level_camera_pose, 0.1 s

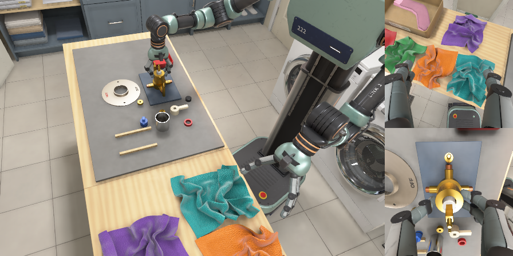R -93 833 981, 0 100 0, 92 0 39, 41, tips 0 -30 145, 12 28 147, -12 29 146. L 240 654 326, -45 82 -36, -62 0 79, 126, tips 0 75 145, 12 -74 147, -12 -74 147. Base. Camera 933, 6 78 62, 100 -7 0
R477708495500600500592500539041t500500500i500500500m500500500 L560664331455582464438500579126t500500500i500500500m500500500 B500500500

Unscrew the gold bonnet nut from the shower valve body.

R477708495500600500592500539027t500528489i500478494m500479494 L560663331
